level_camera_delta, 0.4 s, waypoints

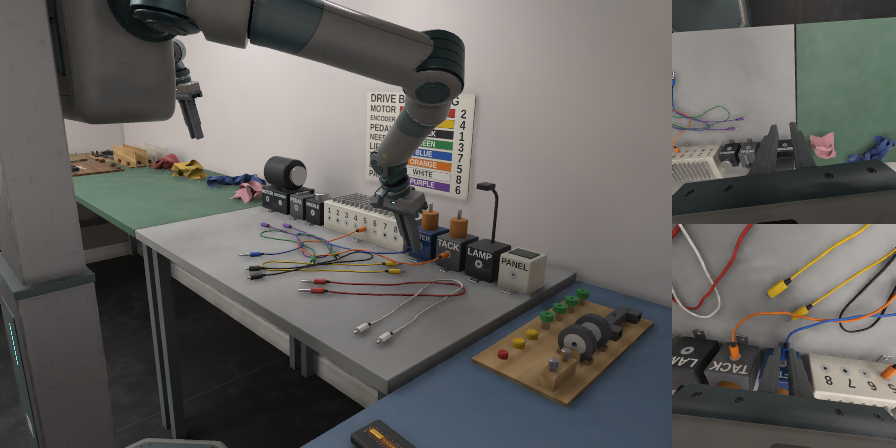R 202 412 1215, 30 91 27, -66 0 75, 13. L -449 168 1598, 16 97 17, -72 0 69, 22. Base. Camera 460, 0 28 96, 100 0 0

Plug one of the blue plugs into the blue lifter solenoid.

R510499508499500500494 L500500501 B500500500
